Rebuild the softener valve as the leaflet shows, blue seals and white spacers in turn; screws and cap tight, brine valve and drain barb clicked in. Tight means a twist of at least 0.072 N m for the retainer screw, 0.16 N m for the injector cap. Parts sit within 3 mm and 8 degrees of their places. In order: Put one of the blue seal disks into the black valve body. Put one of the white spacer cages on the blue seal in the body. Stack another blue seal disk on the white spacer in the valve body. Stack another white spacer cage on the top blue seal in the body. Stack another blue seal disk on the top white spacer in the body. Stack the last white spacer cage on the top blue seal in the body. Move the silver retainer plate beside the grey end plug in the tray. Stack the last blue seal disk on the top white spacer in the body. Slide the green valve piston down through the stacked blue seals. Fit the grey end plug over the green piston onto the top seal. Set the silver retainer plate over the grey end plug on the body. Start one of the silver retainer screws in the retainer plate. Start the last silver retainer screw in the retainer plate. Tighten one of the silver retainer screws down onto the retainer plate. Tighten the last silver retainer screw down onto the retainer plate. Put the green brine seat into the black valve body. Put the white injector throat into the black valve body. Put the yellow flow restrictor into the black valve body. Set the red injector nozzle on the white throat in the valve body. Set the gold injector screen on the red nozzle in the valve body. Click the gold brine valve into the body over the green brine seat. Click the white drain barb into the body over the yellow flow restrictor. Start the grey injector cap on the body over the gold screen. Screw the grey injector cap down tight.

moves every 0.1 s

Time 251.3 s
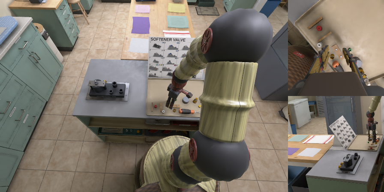C559 R546699359500600500553500585050e544541304

hold
hold
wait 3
R500505500500500500467
R500512501
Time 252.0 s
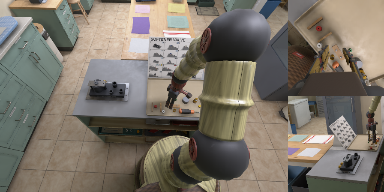C559 R546700359500600500553500585050e544541305

R500514501
R500509501
R500504499
hold
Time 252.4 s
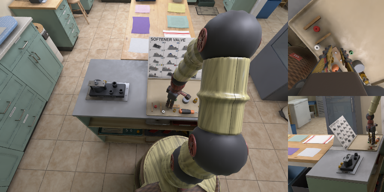C559 R546705359500600500553500585024e544544309

hold
hold
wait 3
R501499499500500500489
hold
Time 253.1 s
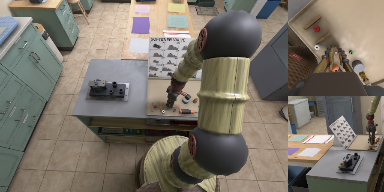C559 R546704359500600500553500585017e544544309

hold
hold
hold
hold
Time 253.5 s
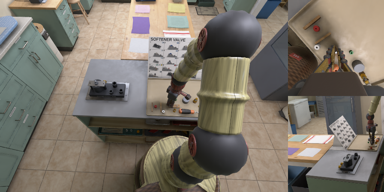C559 R546705359500600500553500585008e544544310

hold
hold
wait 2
R499488499
R497476499
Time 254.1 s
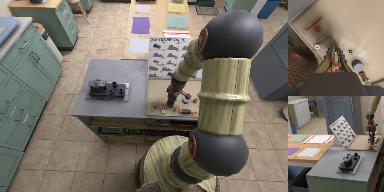C559 R546702359500600500553500585008e544543308

R487466499500497500500
R474463499500492500500
R458464501500484500500
R447467502500477500500
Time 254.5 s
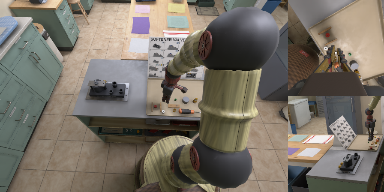C559 R534688360501600500540499592008e539537298

R441472502499471501500
R440475504499467501500
R439478505499463501500
R438479506500460501500
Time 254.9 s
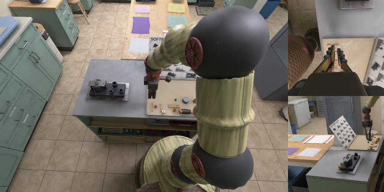C559 R513680361501600500501500600008e532534293

R438482506500458502500
R438483508500456502500
R438485510499455501500
R437486512499455501500
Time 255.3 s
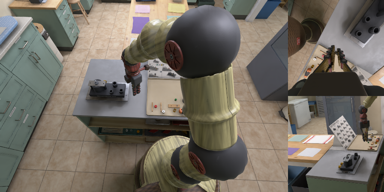C559 R488673364501600500445500583008e524535295

R437487513499455502500
R438488514500454502500
R439489515500455502500
R439491516500457501500
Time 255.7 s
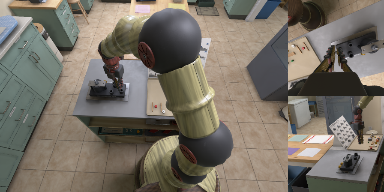C559 R463668369501600500407501535008e513539300

R438493518500459501500
R438496519500462501500
R439498521500465502500
R441500521500468502500
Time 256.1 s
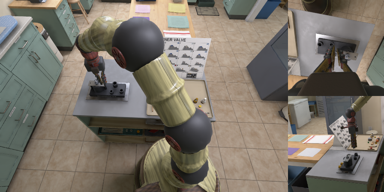C559 R435666378501600500403501477008e499547309

R443503522500474501500
R447508521500480501500
R456514518500488501500
R468517514
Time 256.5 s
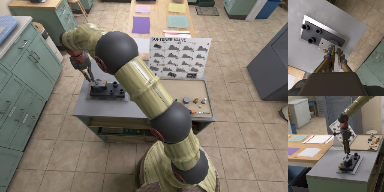C559 R415670385502600499411501454008e486560317

R482517508
R492514504501500502500
R499508501
hold
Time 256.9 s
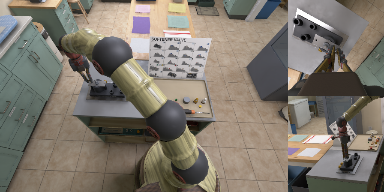C559 R411676387500600500411500454008e482566320

hold
hold
R501499499
hold
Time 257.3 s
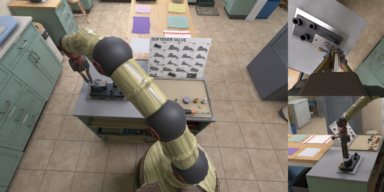C559 R411676387500600500411500454008e481566320

R502498499
R503497499
hold
hold
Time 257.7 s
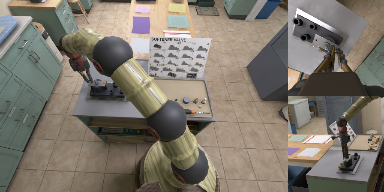C559 R411676387500600500411500454008e482565320

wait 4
R501504499
R500508498
R500508498
hold
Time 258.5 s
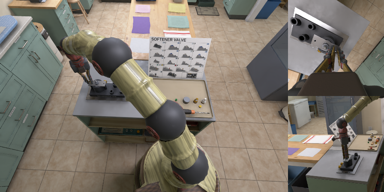C559 R411678387500600500411500454008e481567320

hold
hold
hold
hold
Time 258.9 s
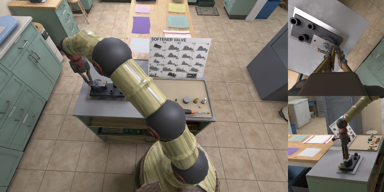C559 R411678387500600500411500454008e481567320

R501499500
R501500501
R501501500
R502501499
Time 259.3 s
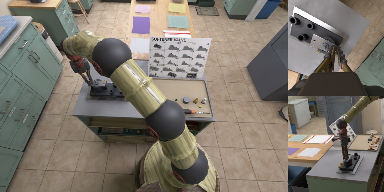C559 R411679387500600500411500454008e481567321

R502501499
R502501499
R501501499
hold
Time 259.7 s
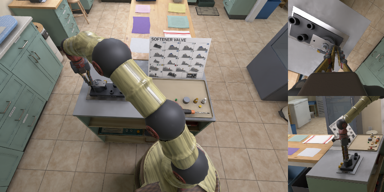C559 R411680387500600500411500454008e480568321

R502500499
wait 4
R502497500
hold
hold
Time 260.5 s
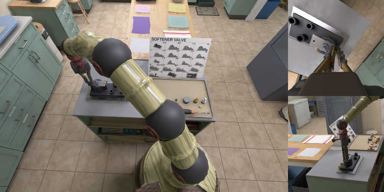C559 R411680387500600500411500454008e481568321

R502498500
R502500499
R502501499
R502501499500503500500
